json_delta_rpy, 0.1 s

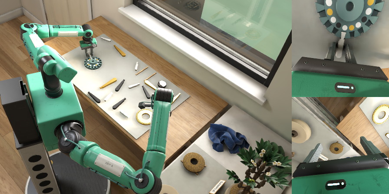R 478 -280 1111, 1 0 -100, 22 98 1, 110. L 378 661 801, 1 0 -100, -100 -1 -1, 27. Base. Camera 12 -1039 2317, 29 59 -75, 92 -38 6

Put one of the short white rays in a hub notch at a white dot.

{"left": {"position": {"x": 0.0, "y": 0.1, "z": 3.6}}}
